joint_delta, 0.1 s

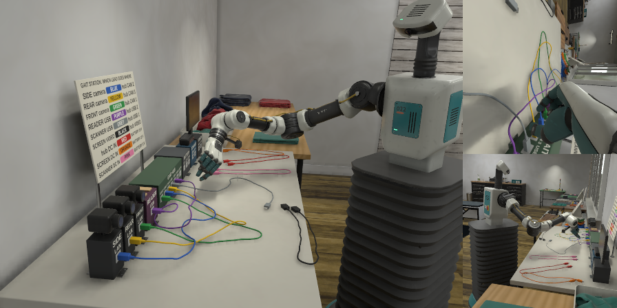R joints 17 60 94 84 -60 -87, 542 -485 884, 59 -25 -77, 31 95 -7, 12, tips 15 27 125, 15 66 125, 7 43 71, -10 40 63, -22 40 57. Torso joints 283. Base. Camera 1225 518 1325, -61 -74 -28, -78 63 2

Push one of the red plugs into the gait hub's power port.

R500500500501500500499t500500500i500499500m500500502r500500502l500500500 B500500500
